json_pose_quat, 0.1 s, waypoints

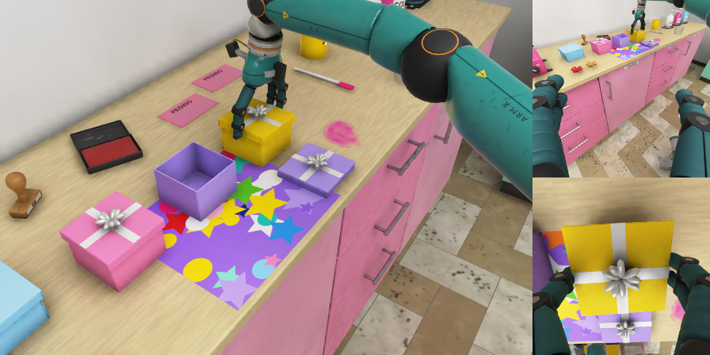R 376 -798 73, 9 -8 -99, -71 -71 0, 101, tips 0 -60 146, 12 59 148, -12 59 147. L 427 104 223, 9 -96 -26, -99 -7 -7, 126, tips 0 75 145, 12 -74 147, -12 -74 147. Camera 482 -20 584, -12 -75 -65, -99 16 0
{"right": {"position": [0.376, -0.798, 0.073], "rotation": [0.021, 0.922, -0.383, 0.057], "gripper": 0.101, "thumb": [0.000, -0.060, 0.146], "index": [0.012, 0.059, 0.148], "middle": [-0.012, 0.059, 0.147]}, "left": {"position": [0.427, 0.104, 0.223], "rotation": [0.393, 0.569, -0.556, 0.462], "gripper": 0.126, "thumb": [0.000, 0.075, 0.145], "index": [0.012, -0.074, 0.147], "middle": [-0.012, -0.074, 0.147]}}

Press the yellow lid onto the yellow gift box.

{"right": {"position": [0.375, -0.800, 0.074], "rotation": [0.023, 0.922, -0.383, 0.050], "gripper": 0.086, "thumb": [0.000, -0.032, 0.146], "index": [0.012, 0.037, 0.149], "middle": [-0.012, 0.037, 0.148]}, "left": {"position": [0.427, 0.103, 0.223]}}
